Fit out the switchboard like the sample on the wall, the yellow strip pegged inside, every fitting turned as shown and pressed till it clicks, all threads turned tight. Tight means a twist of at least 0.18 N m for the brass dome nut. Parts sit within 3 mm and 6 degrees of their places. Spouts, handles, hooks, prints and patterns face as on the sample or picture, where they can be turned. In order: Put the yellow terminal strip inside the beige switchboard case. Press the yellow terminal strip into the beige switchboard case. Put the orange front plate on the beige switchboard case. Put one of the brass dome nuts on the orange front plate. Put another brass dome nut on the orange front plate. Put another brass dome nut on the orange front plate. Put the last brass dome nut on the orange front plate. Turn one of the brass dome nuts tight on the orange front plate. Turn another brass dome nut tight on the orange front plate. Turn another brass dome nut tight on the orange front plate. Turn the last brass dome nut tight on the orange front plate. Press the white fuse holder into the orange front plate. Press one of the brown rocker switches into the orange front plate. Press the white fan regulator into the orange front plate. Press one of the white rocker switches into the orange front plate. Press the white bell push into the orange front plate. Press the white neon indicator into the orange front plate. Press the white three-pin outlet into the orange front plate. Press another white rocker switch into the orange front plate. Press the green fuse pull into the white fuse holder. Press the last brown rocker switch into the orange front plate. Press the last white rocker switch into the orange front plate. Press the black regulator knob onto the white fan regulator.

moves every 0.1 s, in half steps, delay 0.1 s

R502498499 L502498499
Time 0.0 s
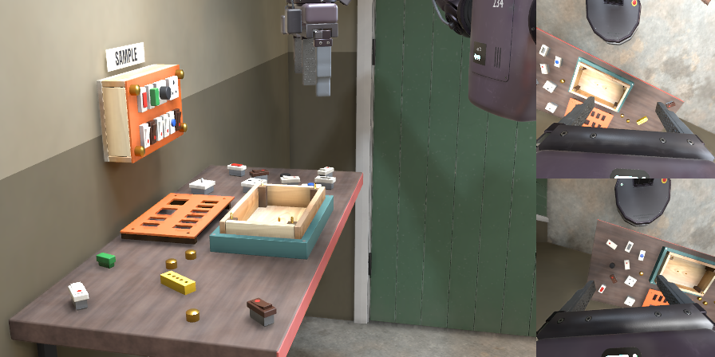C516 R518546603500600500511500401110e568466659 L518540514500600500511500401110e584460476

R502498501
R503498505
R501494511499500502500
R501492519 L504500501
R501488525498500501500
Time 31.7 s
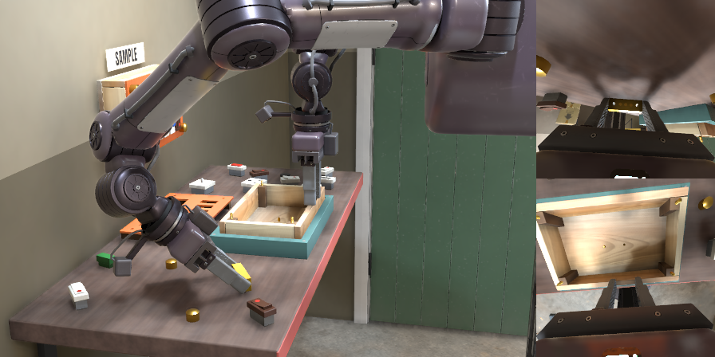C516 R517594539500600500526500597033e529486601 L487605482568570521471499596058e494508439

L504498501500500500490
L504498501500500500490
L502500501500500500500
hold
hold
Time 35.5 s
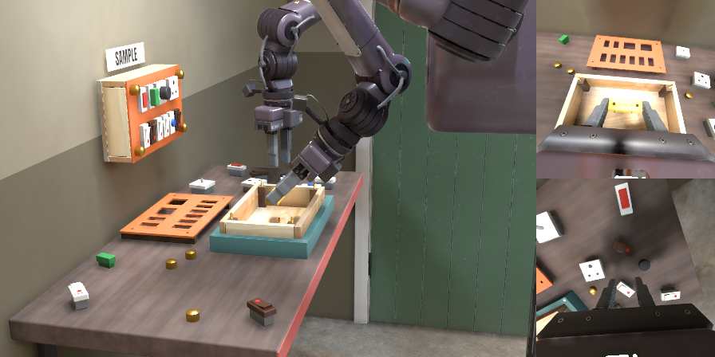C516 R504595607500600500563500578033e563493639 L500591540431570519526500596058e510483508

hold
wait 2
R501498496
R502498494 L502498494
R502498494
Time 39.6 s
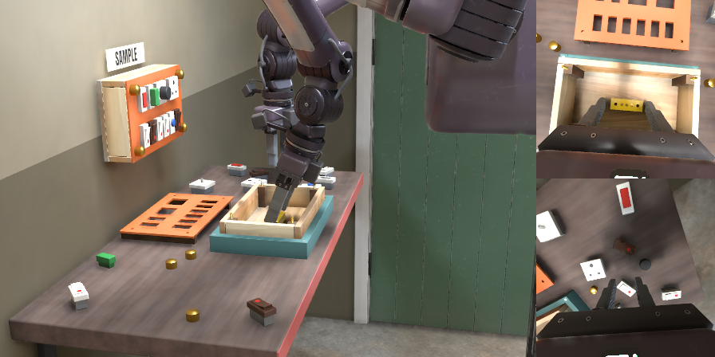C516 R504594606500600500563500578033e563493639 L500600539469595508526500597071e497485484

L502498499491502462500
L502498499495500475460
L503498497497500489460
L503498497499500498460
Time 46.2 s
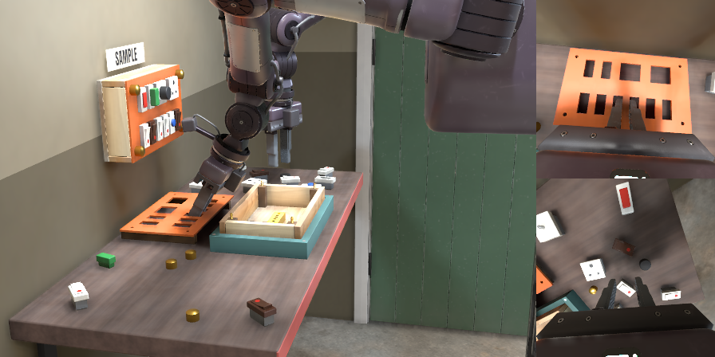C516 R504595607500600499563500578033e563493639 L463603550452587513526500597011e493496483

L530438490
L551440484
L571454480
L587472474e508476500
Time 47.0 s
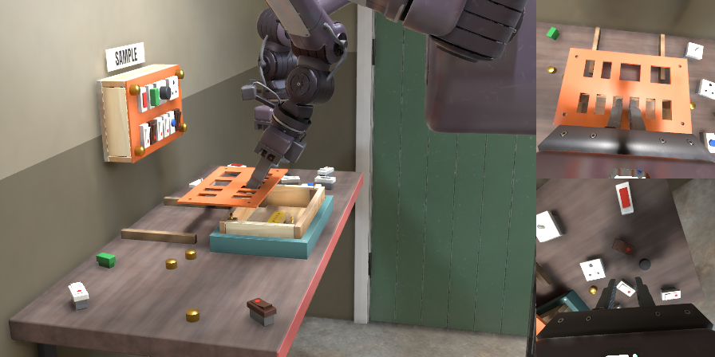C516 R504594607500600499563501578033e563493639 L493589541452587513526500597011e496484481

L573504478e524480547
L551508484e520486539
L532510491e508500523
L514508494e502506509
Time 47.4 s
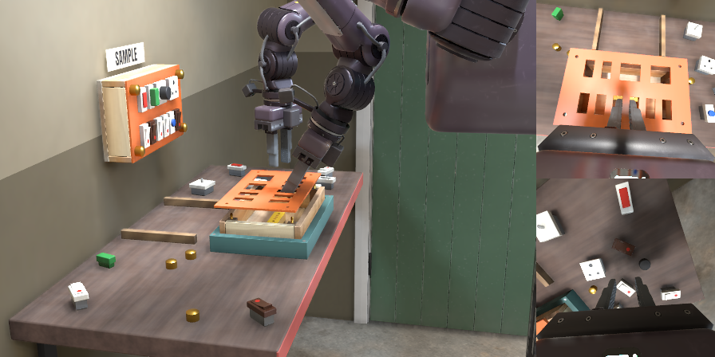C516 R504594607500600499563501578033e563493639 L507590538451587513526500597011e500482490

Le499502502
hold
hold
L504500499
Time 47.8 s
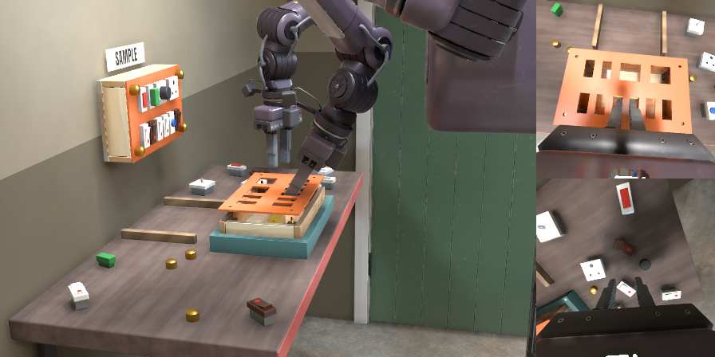C516 R504594607500600500563500578033e563493639 L507591537452587512526500597011e500482492

L504504499
L502508499
L501510496
L501510496
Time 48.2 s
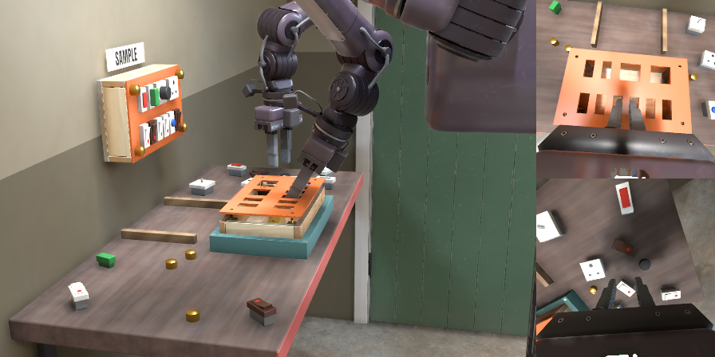C516 R504594607500600499563501578033e563493639 L508592537452587512526501597011e500483493

L502510499
L502508499
L502506499
L501504498
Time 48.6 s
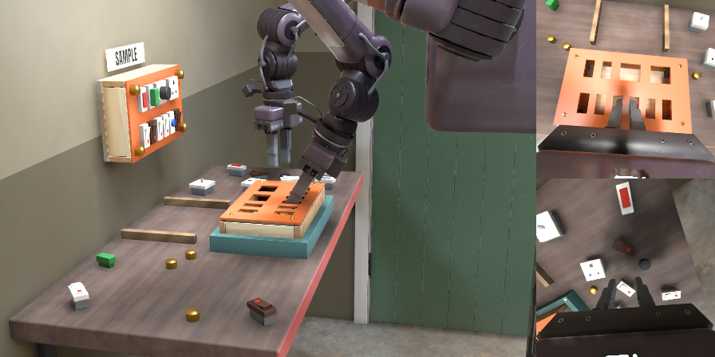C516 R504594607500600499563500578033e563493639 L508595537452587512526501597011e500485494

L501502496
L501502496
hold
hold
L502504499500500500507
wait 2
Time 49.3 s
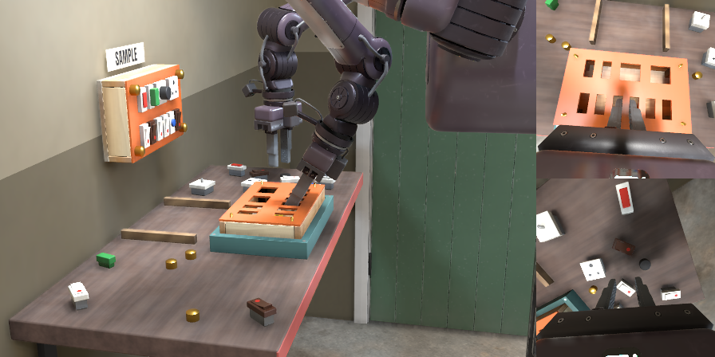C516 R504594607500600500563500578033e563493639 L508595537452587512526501597011e500485494

hold
hold
hold
hold
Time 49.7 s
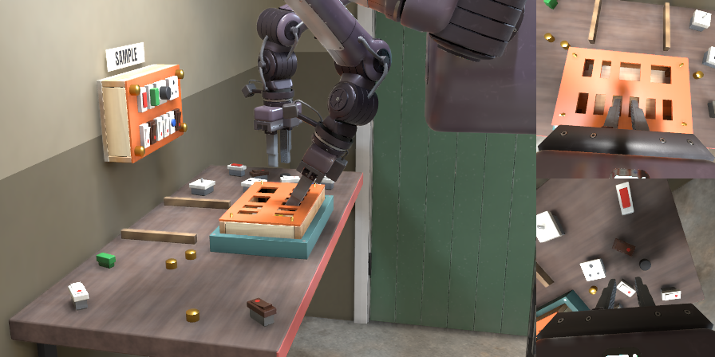C516 R504595607500600499563500578033e563493639 L508596538452587512526501597018e500486495

hold
hold
L512478493
L519462491e515462498
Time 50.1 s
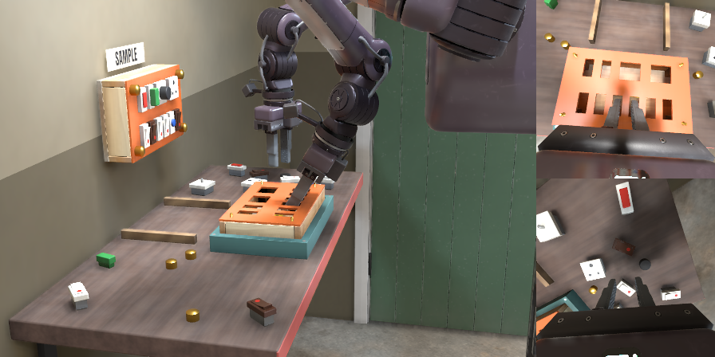C516 R504594607500600499563500578033e563493639 L508596537452587512526501597018e500486495

L506466487501500498500e517450486
L484478483498500493514e499462456
L457488468496500486500
L436496456496500480500
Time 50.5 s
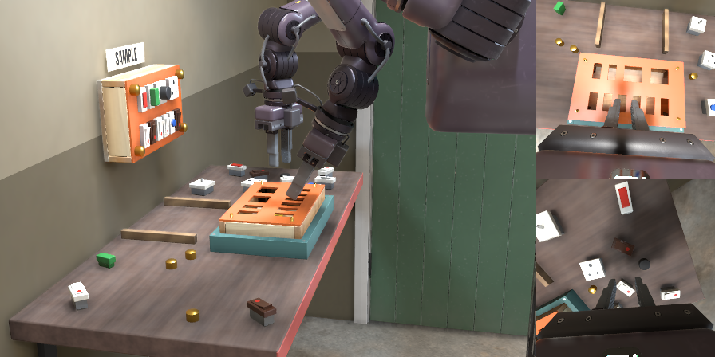C516 R504594607500600499563501578033e563493639 L507589535455589511526501597018e502477491

L419500444493500473500
L408498439493500469500
L404496436493500469500e492526381
L406498436493502469500e495532413
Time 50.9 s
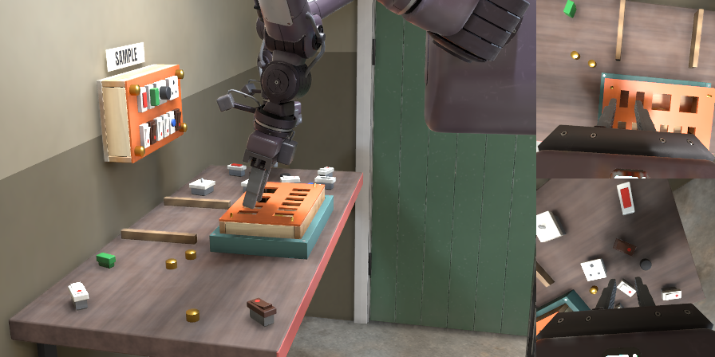C516 R504594606500600500563500578033e563493639 L488589523475596507526500597032e497477462

L413506441492502470500e495536448
L422512447493500475500e490540478
L441526459495500482500e484552489
L462536474497500489500e484548504
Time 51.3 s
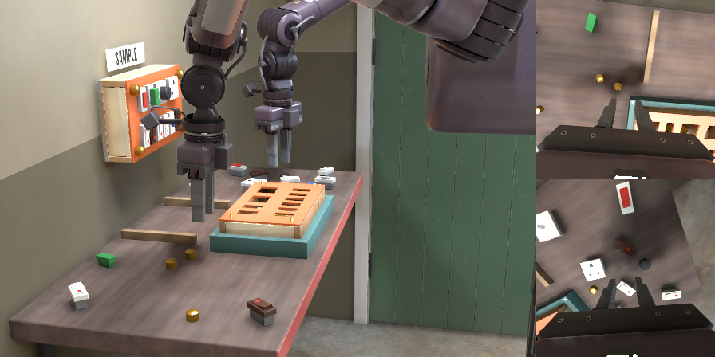C516 R504594607500600500563500578033e563493639 L469591511496600502526500597032e496484448

L484532485497500495500e488532511
L497520495e492518512
L502510501e495510509
L502504499500500500500e498504508
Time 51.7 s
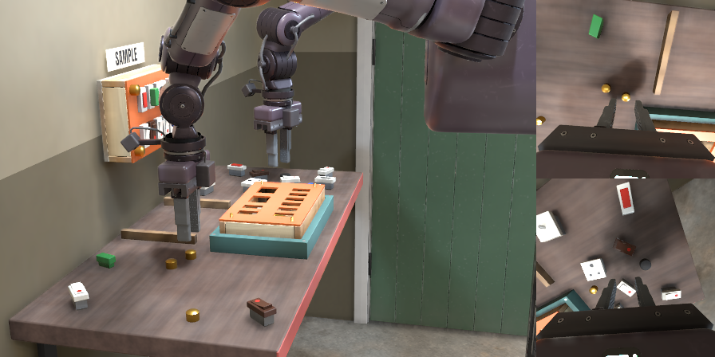C516 R504594607500600500563500578033e563493639 L465598508500600500526500597032e493492448

hold
hold
L502504501
L502514501
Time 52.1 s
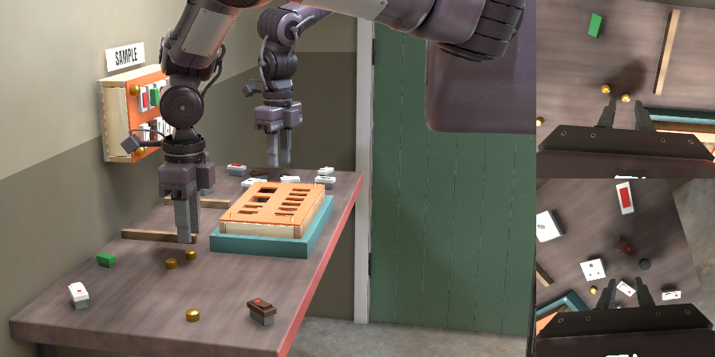C516 R504594607500600500563500578033e563493639 L465598508500600500526500597032e493492449

L501528498
L501536498
L502530499
L502518499
